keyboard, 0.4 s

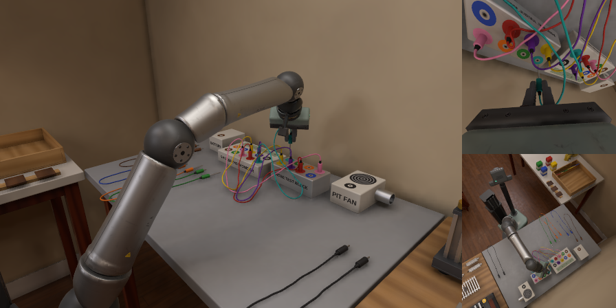R 176 328 952, 15 81 57, -97 0 26, 11. Base. Camera 469, -1 37 93, 100 3 0

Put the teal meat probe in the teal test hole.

> d1 f11 x11
